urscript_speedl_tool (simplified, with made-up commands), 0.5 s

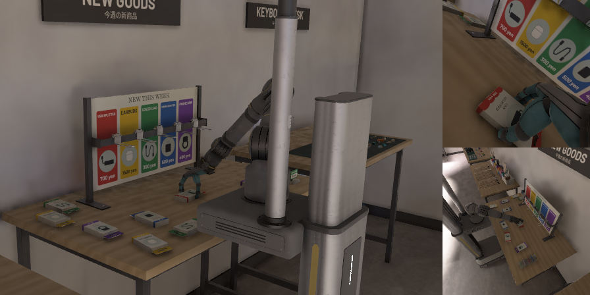R -98 606 1852, -10 98 -15, -83 0 55, 53, tips 13 6 105, 18 71 105, 3 72 105. Base. Camera 622, 1 22 97, 100 -3 0

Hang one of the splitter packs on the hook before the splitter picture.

speedl(in_tool([0.011, -0.001, -0.062, 0.00, 0.00, 0.00]), a=5)
rq_move(137)
set_thumb([0.000, 0.002, -0.001])
set_index([-0.002, -0.003, -0.002])
set_middle([0.000, -0.005, 0.000])
set_base([0.000, 0.000, 0.000])
